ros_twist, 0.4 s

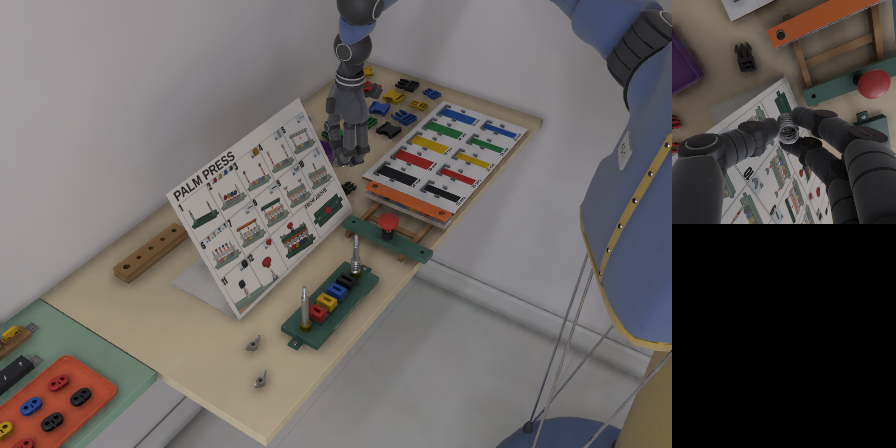R 637 -364 176, 7 4 -100, -53 85 -1, 5, tips 0 -16 175, 15 16 178, -15 6 176. Camera 604 997 1156, 3 -76 -65, -100 -3 0

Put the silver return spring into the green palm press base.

twist: {linear: {x: 0.040, y: 0.236, z: 0.007}, angular: {x: 0.02, y: -0.01, z: 0.51}}
gripper: {position: 0.000}
thumb: {thumb_x: 0.000, thumb_y: 0.000, thumb_z: 0.000}
index: {index_x: 0.000, index_y: 0.000, index_z: 0.000}
middle: {middle_x: 0.000, middle_y: 0.000, middle_z: 0.000}
